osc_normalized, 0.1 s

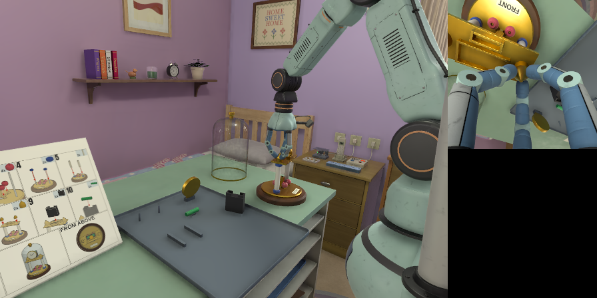R 418 -120 1025, 0 0 -100, -12 99 0, 13, tips 0 -16 146, 12 7 146, -11 6 145. Base. Camera -68 681 1298, 66 -70 -27, -72 -69 3

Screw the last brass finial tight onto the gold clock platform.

[-0.002, -0.004, -0.001, -0.001, -0.001, -0.335, 1.00, 0.000, 0.000, 0.000, 0.006, 0.001, 0.006, 0.000, 0.000, 0.000, 0.000, 0.000, 0.000]
